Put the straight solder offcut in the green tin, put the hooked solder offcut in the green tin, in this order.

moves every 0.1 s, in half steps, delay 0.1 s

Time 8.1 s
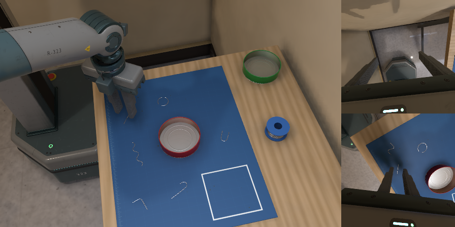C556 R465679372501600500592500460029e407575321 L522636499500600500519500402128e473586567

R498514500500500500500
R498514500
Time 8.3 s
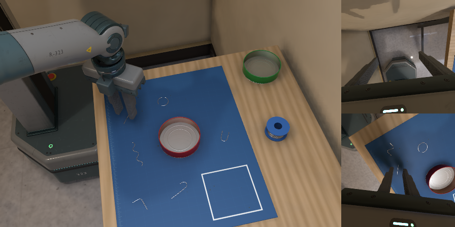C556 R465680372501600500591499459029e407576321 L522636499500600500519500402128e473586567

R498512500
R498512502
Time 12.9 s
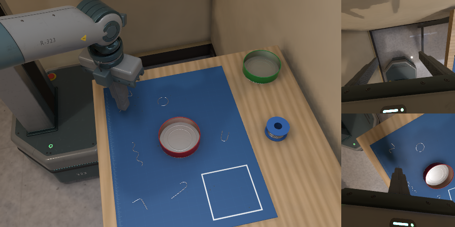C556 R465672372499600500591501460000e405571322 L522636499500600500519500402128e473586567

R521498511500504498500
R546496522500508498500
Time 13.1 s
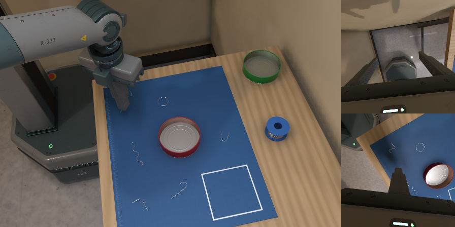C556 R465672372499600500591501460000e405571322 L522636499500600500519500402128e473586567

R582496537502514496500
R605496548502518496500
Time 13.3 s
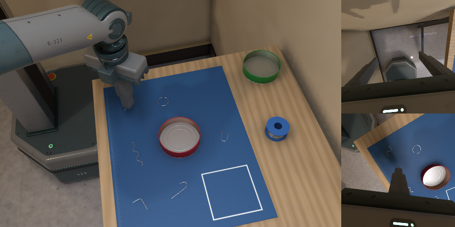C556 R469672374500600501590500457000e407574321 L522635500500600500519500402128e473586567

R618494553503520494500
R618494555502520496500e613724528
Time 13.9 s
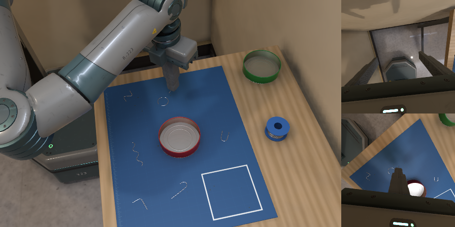C556 R499671386503600504582499442000e432618326 L522636499500600500519500402128e473586567

R629492561501520494500e617528575
R630490559501520494500e610508574
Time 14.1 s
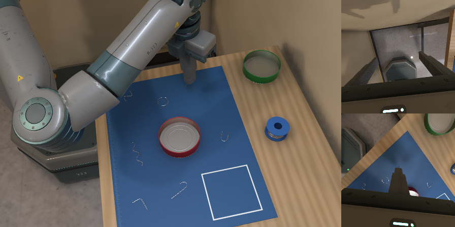C556 R509671391505600504578499438000e442626333 L522636500500600500519500402128e473586567

R630490557501522494500e605508580
R630490557503522492500e600504583
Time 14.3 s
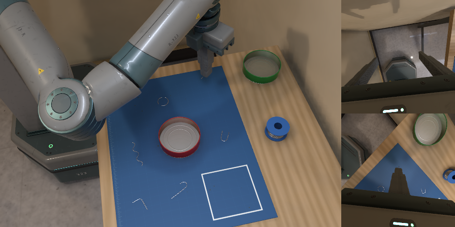C556 R520671396505600504574499433000e451627339 L522635500500600500519500402128e473586567

R630492557503522492500e594494583
R630494557503522492500e592494588
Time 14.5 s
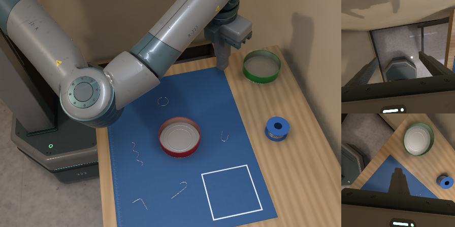C556 R531670400507600505570499429000e460628346 L522636499500600500519500402128e473586567

R620506552501520492500e580496585
R603524545501518494500
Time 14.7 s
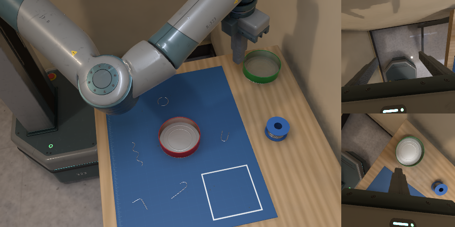C556 R539670404508600505567499425000e467627353 L522636499500600500519500402128e473586567

R575544532501512494500
R544560518
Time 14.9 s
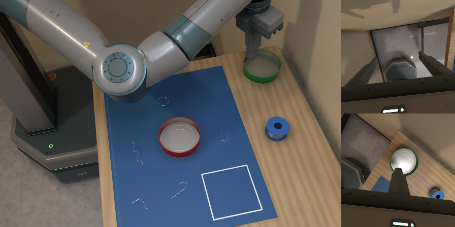C556 R550672409509599505562499421000e473627359 L522636500500600500519500402128e473586567

R521560507
R508552501
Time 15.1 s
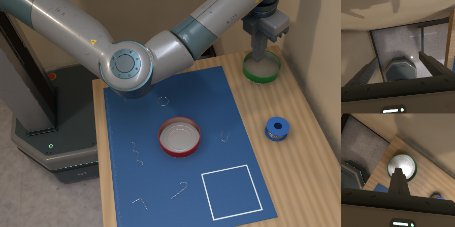C556 R553676410510599505560498420000e475629363 L522636500500600500519500402128e473586567

R502534502
hold
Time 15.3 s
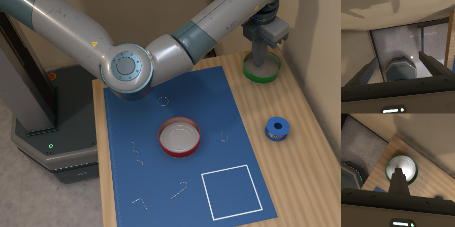C556 R554682410510599505560498420000e475631364 L522635499500600500519500402128e473586567

hold
hold
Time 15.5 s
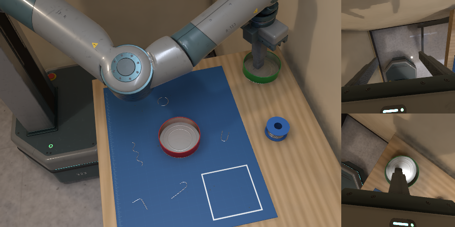C556 R554683410511599505560498420000e475632364 L522635499500600500519500402128e473586567

R496498499
hold
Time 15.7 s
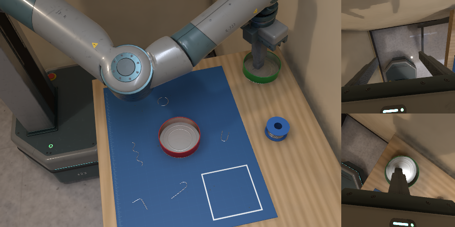C556 R554683410511599505560497420000e475632364 L522636499500600500519500402128e473586567

R498498502500502500529
R498496502
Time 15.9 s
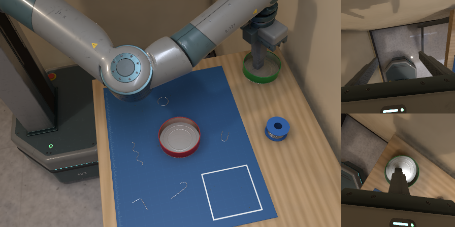C556 R554683410511599505560497420000e475632364 L522636499500600500519500402128e473586567

hold
hold
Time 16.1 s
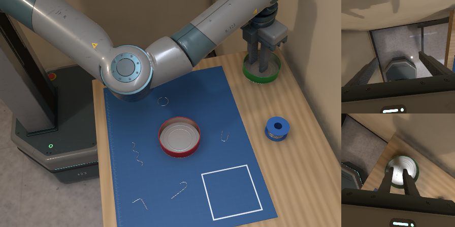C556 R554683410511599505560498420029e475632364 L522636499500600500519500402128e473586567

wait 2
R496472499500500500496
R493446493
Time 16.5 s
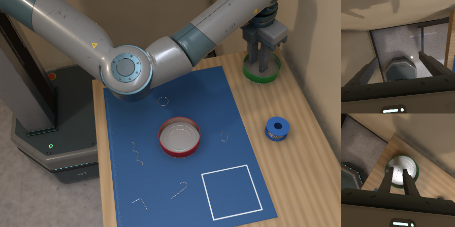C556 R554683410511599505559498420029e475632364 L522636499500600500519500402128e473586567

R478420469
R459416438498498502500
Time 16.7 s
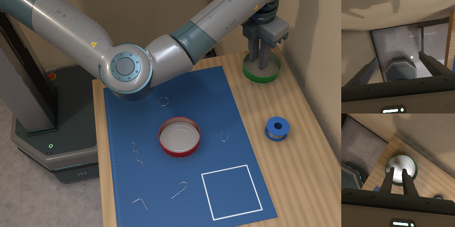C556 R554679409511599505559498420025e475631363 L522636499500600500519500402128e473586567

R439436408
R428464388498500504500
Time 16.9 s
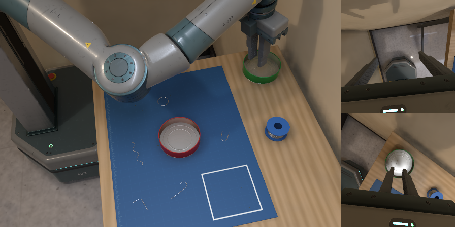C556 R551672404511599505560497420025e473628360 L522636500500600500519500402128e473586567

R421486377497500506500
R419494375497500506500
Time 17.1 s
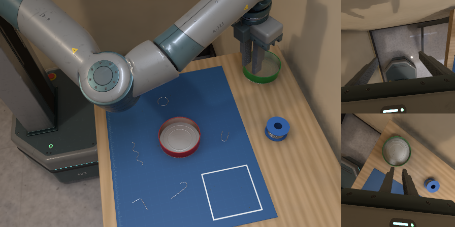C556 R545669395510599504560497420025e468625353 L522635499500600500519500402128e473586567

R419496373497500506500
R419496375497500506500
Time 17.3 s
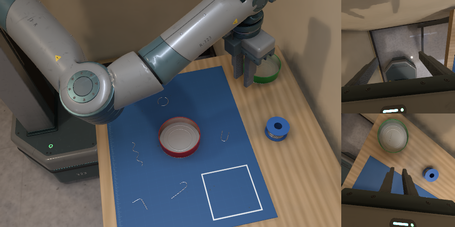C556 R538669384509600503560497420025e461624346 L522636499500600500519500402128e473586567

R417496375497500506500
R417498373497500506500
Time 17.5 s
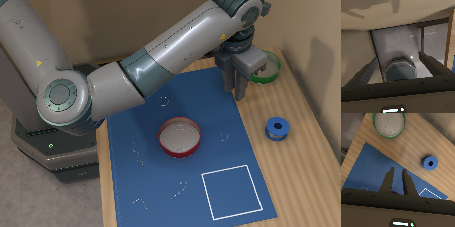C556 R532669374507600503560498420025e453621339 L522636499500600500519500402128e473586567

R419496373497500506500
R419498373497500506500
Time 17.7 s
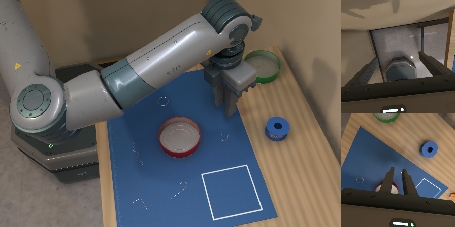C556 R525669363506600502560498420025e445618333 L522636499500600500519500402128e473586567

R419496373497500506500
R419496373497500506500
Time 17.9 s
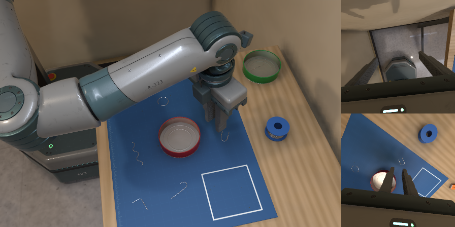C556 R519669353504600501560498420025e437613328 L522635499500600500519500402128e473586567

R417498373497500506500
R421506377
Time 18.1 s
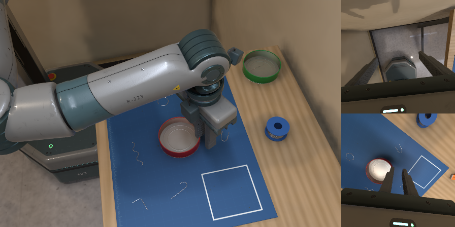C556 R513669342503600501560499420025e429607324 L522636499500600500519500402128e473586567

R431526394498500504500
R446546417
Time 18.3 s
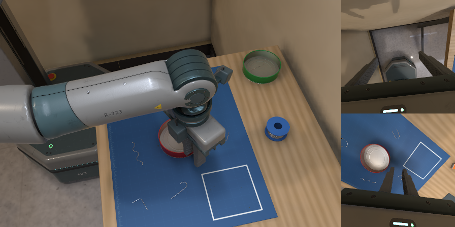C556 R506670332502600500560499420025e422601321 L522635499500600500519500402128e473586567

R464560449
R481558473500500502500
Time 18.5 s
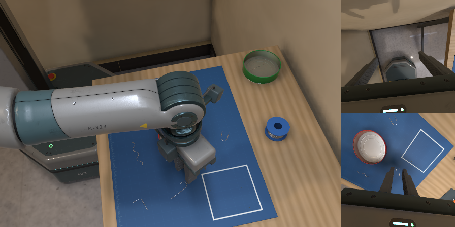C556 R502674325501600500560500420025e417597320 L522635499500600500519500402128e473586567

R491540491
hold
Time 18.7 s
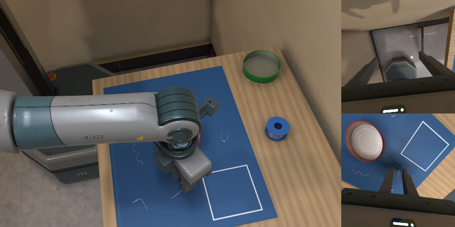C556 R501679323500600500560500420025e416596320 L522636499500600500519500402128e473586567

hold
hold
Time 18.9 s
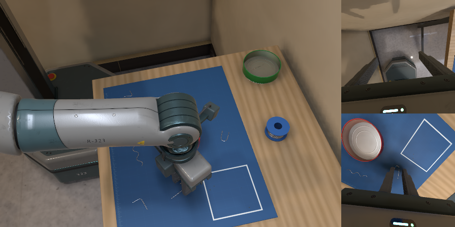C556 R501681323500600500560500420025e417597320 L522636499500600500519500402128e473586567

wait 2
R498500502
R498504504498498500500
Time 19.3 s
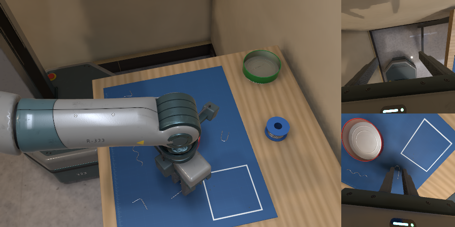C556 R501681323500600500560500420025e417596320 L522636499500600500519500402128e473586567

R497508506
R495510507498496500500
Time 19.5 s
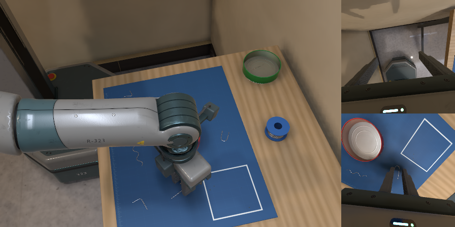C556 R501681323500600500560500420025e417597320 L522636499500600500519500402128e473586567

R495512507
R495512505
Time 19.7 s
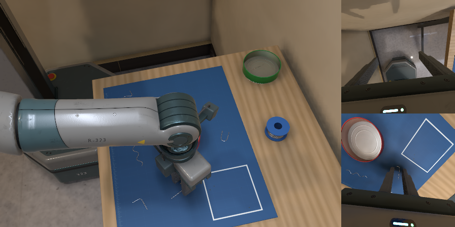C556 R500682323500600499561499421025e417597320 L522636499500600500519500402128e473586567

R498512504
R498512502
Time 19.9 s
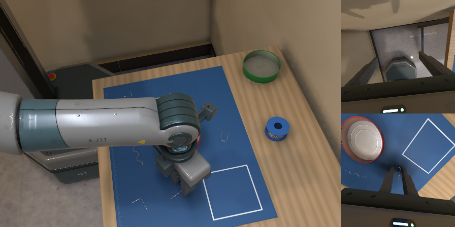C556 R500683324500600499562499421025e417597320 L522636499500600500519500402128e473586567

R498512502
R498510502
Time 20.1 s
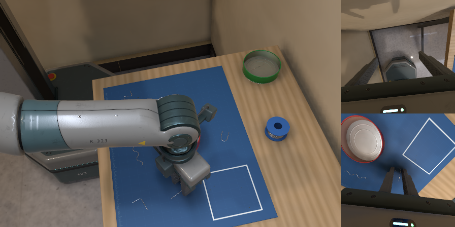C556 R500685324500600499562499421025e417597320 L522636499500600500519500402128e473586567

R498498502
hold
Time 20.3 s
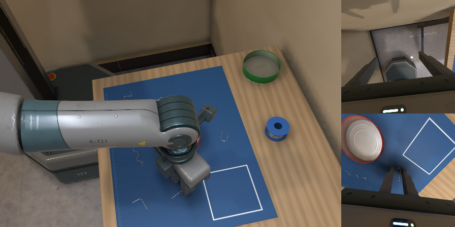C556 R500685324500600499562499421025e417597320 L522635500500600500519500402128e473586567

hold
hold
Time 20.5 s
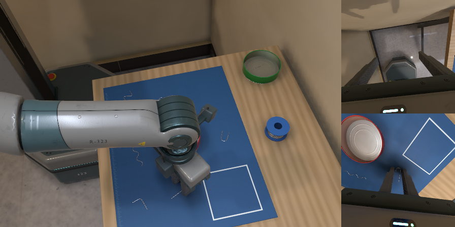C556 R500685324500600499562500421025e417597320 L522636499500600500519500402128e473586567

hold
hold
R498498502500500500489
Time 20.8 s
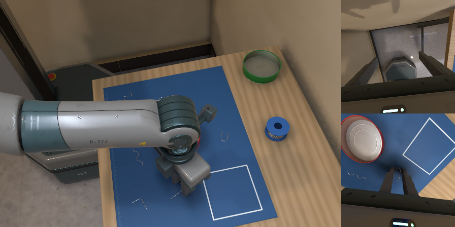C556 R500685324500600499562499421025e417597320 L522636499500600500519500402128e473586567

hold
hold
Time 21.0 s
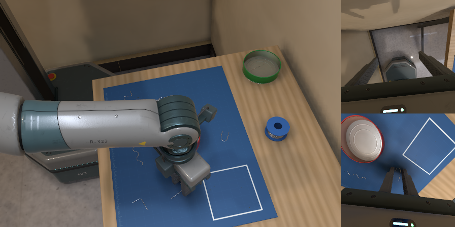C556 R500685324500600499562500421020e417597320 L522636499500600500519500402128e473586567

hold
hold
hold
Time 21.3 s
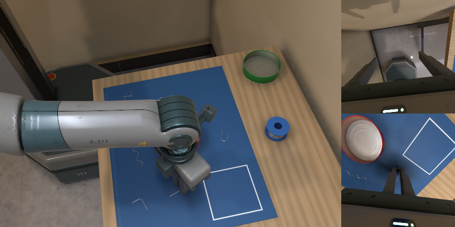C556 R500685324500600499562500421014e417597320 L522636499500600500519500402128e473586567

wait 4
R498488502
R498466502
R498436502
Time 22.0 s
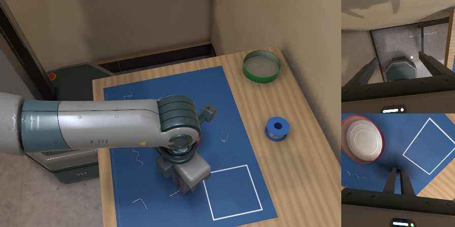C556 R500685324500600499562500421014e417597320 L522636499500600500519500402128e473586567

R498404502
R498402502
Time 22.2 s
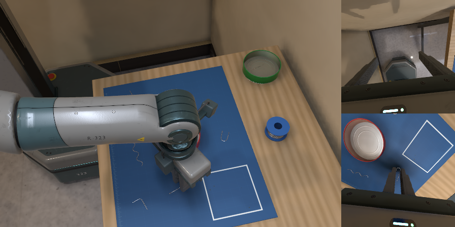C556 R500679324500600499562500421014e416596320 L522636499500600500519500402128e473586567

R498430500
R496466499
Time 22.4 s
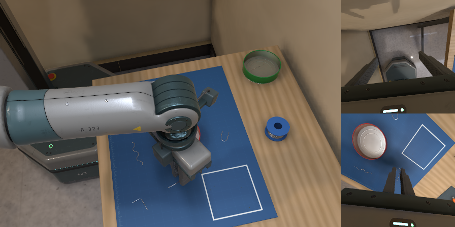C556 R500673324500600499562499421014e415594320 L522635499500600500519500402128e473586567

hold
hold
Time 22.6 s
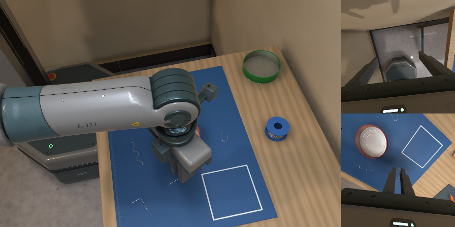C556 R500669324500600499562499421014e415594320 L522635500500600500519500402128e473586567

hold
R511496522
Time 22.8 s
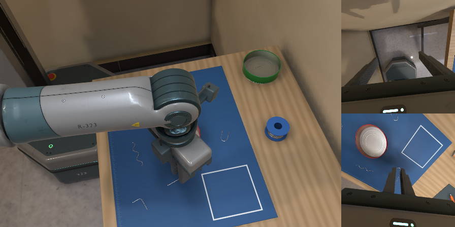C556 R500669324500600499562500421014e415594320 L522636499500600500519500402128e473586567

R526494546500500498500
R549494577502498496500
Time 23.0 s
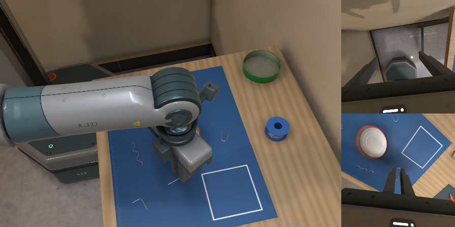C556 R501669325500600500562500421014e415594320 L522635499500600500519500402128e473586567

R564494597
R573494610502498496500
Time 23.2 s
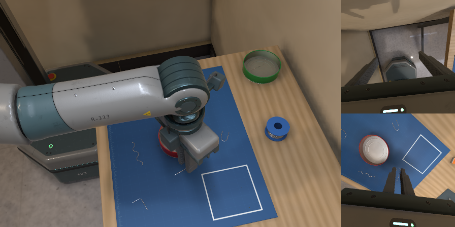C556 R505668331501600500562499422014e418598321 L522635499500600500519500402128e473586567

R576494614503500494500
R576492614
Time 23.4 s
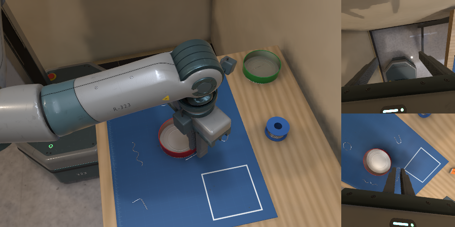C556 R510668338501600501562500422014e425604322 L522636499500600500519500402128e473586567

R576492616503500494500
R576492616
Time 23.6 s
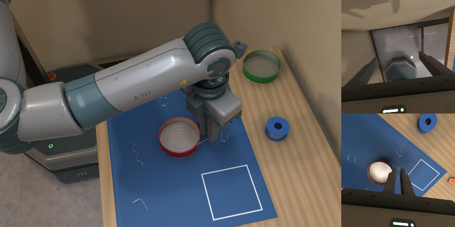C556 R518668349503600502562499422014e432610325 L522636499500600500519500402128e473586567

R576492616503500494500
R576492616e600546569
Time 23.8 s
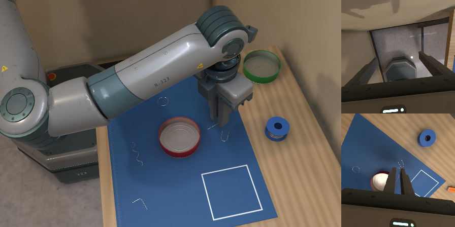C556 R524667359504600502562499422014e440616330 L522636499500600500519500402128e473586567

R576492616501500494500e598536573
R576492616501500494500e599530579
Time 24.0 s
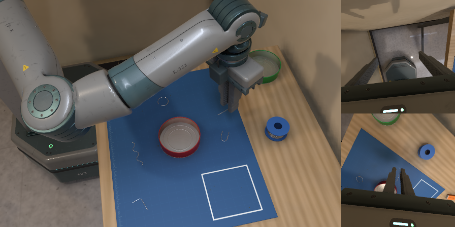C556 R531667368505600503562499422014e448620335 L522636499500600500519500402128e473586567

R578492617503500494500e594526583
R576492616503500494500
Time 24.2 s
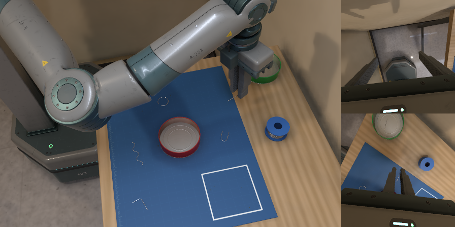C556 R537666378507600503562498422014e456623341 L522636499500600500519500402128e473586567

R576492616503500494500
R576496616
